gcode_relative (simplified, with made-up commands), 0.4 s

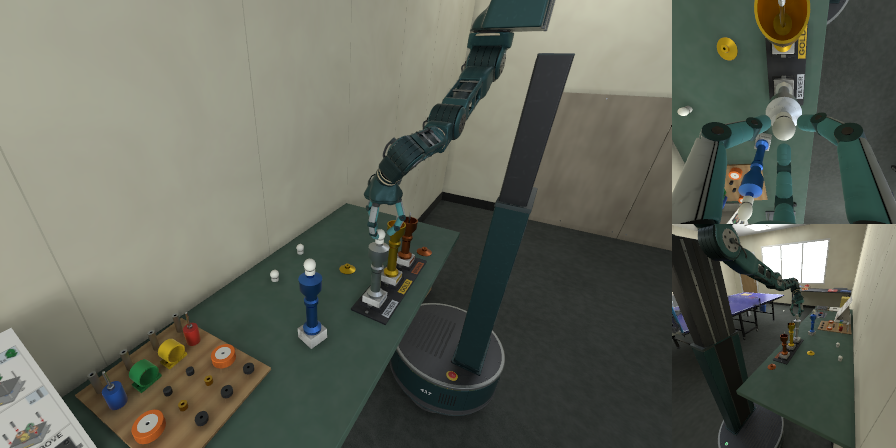R 162 540 269, 0 0 -100, -87 49 0, 37, tips 0 -27 153, 23 13 153, -23 13 152. Base. Camera -158 1252 697, 48 -74 -47, -83 -55 1

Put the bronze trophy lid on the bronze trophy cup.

G91 G1 X-11.9 Y0.0 Z28.4 A-1.4 B-0.7 C1.5 S38.1
